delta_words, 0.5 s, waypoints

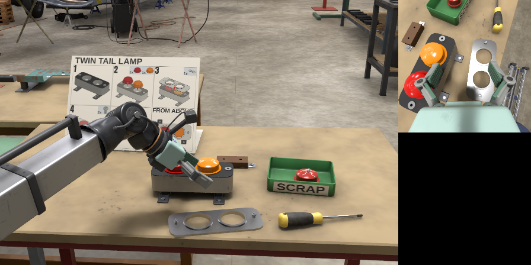R -1 504 929, 70 68 22, 29 1 -96, 96. Camera 604, -1 39 92, 100 2 0

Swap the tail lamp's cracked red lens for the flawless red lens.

R right 35 down 61 near 51 cw 10
